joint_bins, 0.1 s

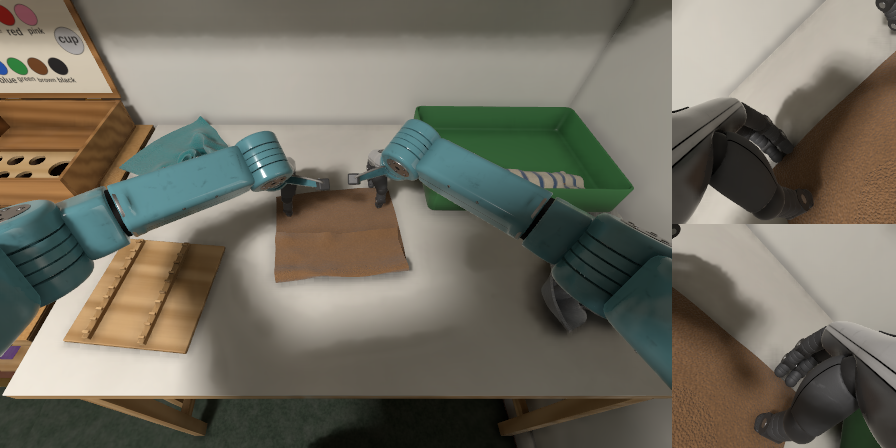R joints 68 16 -67 69 31 -64 48, 652 -87 17, 0 0 -100, 100 9 0, 43, tips 15 17 124, 21 76 126, 4 75 125. L joints 73 20 -78 77 31 -70 68, 629 99 17, 0 0 -100, -100 -8 0, 44, tips 15 -17 124, 21 -76 126, 4 -76 125. Torso joints 252. Base. Head 0 52. Camera 165 0 520, 62 0 -78, 0 -100 0

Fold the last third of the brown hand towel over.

128 128 128 128 128 128 128 96 128 130 128 128 127 128 128 128 128 128 128 128 128 128 128 128 96 128 125 128 128 130 128 128 129 128 128 128 128 128 128 128
